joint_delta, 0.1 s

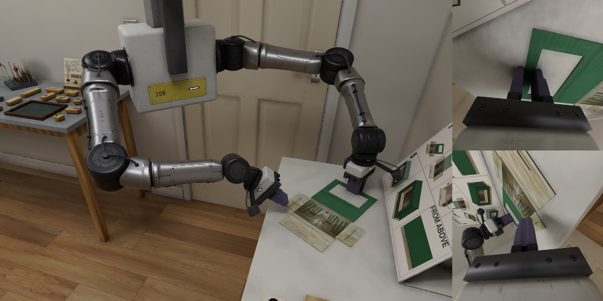R joints 66 11 -88 88 -135 36 -63, 545 159 850, 38 71 -59, -28 -52 -80, 0. L joints 87 55 -112 81 92 -66 43, 559 426 812, 0 0 -100, 30 -95 0, 18. Torso joints 361. Base. Camera 1088 -251 1427, -78 34 -53, 40 91 -1

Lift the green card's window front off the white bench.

R501500500499501500499500 L496477509454511489411495 B500500500
